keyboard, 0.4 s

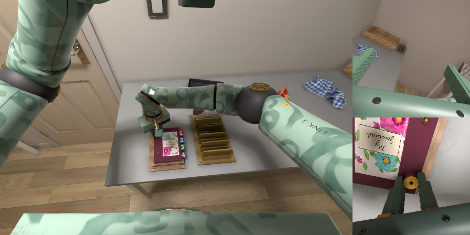R -83 527 303, -1 100 -2, -85 -2 -52, 20. L 117 20 225, 99 7 15, 17 -23 -96, 110. Base. Head 0 54. Camera 595, 0 81 59, 100 0 0

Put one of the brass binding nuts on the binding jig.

R> f1 k1 e40 l1 x20
